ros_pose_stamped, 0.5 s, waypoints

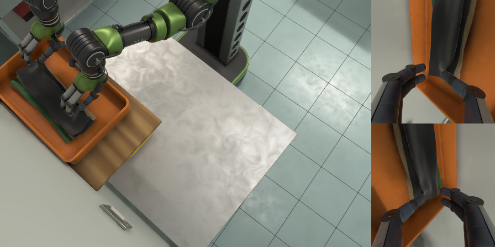R 761 -97 1242, 73 -8 -68, 67 -7 74, 29, tips 0 -24 145, 12 22 147, -12 22 146. L 788 112 1243, 73 -8 -68, -67 7 -73, 29, tips 0 23 145, 12 -23 147, -12 -22 146. Base. Camera 808 564 2141, -21 -19 -96, -66 75 0
right_pose: {position: {x: 0.7605, y: -0.0969, z: 1.2416}, orientation: {x: 0.680, y: 0.613, z: 0.270, w: 0.299}}
right_gripper: {position: 0.0285}
right_thumb: {thumb_x: 0.0000, thumb_y: -0.0237, thumb_z: 0.1453}
right_index: {index_x: 0.0115, index_y: 0.0220, index_z: 0.1466}
right_middle: {middle_x: -0.0115, middle_y: 0.0219, middle_z: 0.1460}
left_pose: {position: {x: 0.7878, y: 0.1124, z: 1.2425}, orientation: {x: -0.613, y: 0.681, z: -0.298, w: 0.268}}
left_gripper: {position: 0.0286}
left_thumb: {thumb_x: 0.0000, thumb_y: 0.0232, thumb_z: 0.1452}
left_index: {index_x: 0.0115, index_y: -0.0226, index_z: 0.1468}
left_middle: {middle_x: -0.0115, middle_y: -0.0224, middle_z: 0.1464}
base: {forward: 0.0000, left: 0.0000, turn_left: 0.000}

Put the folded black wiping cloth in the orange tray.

right_pose: {position: {x: 0.7386, y: -0.0977, z: 1.3025}, orientation: {x: 0.618, y: 0.600, z: 0.355, w: 0.364}}
right_gripper: {position: 0.0290}
right_thumb: {thumb_x: 0.0000, thumb_y: -0.0240, thumb_z: 0.1455}
right_index: {index_x: 0.0115, index_y: 0.0223, index_z: 0.1467}
right_middle: {middle_x: -0.0115, middle_y: 0.0220, middle_z: 0.1460}
left_pose: {position: {x: 0.7661, y: 0.1118, z: 1.3046}, orientation: {x: -0.600, y: 0.619, z: -0.364, w: 0.353}}
left_gripper: {position: 0.0284}
left_thumb: {thumb_x: 0.0000, thumb_y: 0.0231, thumb_z: 0.1453}
left_index: {index_x: 0.0115, index_y: -0.0225, index_z: 0.1468}
left_middle: {middle_x: -0.0115, middle_y: -0.0229, middle_z: 0.1467}
base: {forward: -0.0001, left: -0.0002, turn_left: 0.000}
